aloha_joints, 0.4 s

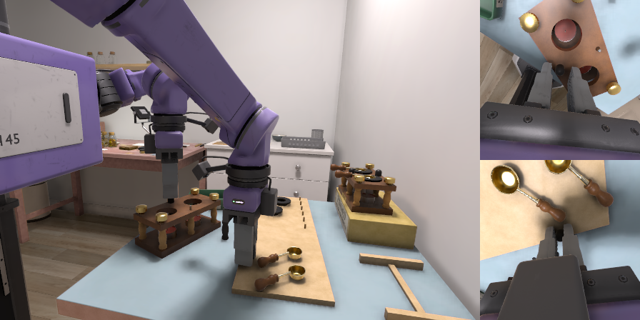R joints 117 7 48 89 -38 -67 89, 499 -20 24, 0 0 -100, -17 -99 0, 12. L joints 114 39 71 133 -51 -90 -43, 330 82 92, 0 -1 -100, 38 -93 0, 25. Torso joints 672. Base. Camera 535 -414 263, -12 97 -20, 99 13 2
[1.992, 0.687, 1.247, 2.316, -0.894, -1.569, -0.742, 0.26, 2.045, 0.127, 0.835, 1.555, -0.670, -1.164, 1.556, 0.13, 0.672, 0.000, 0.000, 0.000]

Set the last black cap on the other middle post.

[2.029, 0.698, 1.265, 2.313, -0.833, -1.599, -0.742, 0.26, 2.053, 0.129, 0.837, 1.560, -0.666, -1.168, 1.559, 0.00, 0.672, 0.000, 0.000, 0.000]
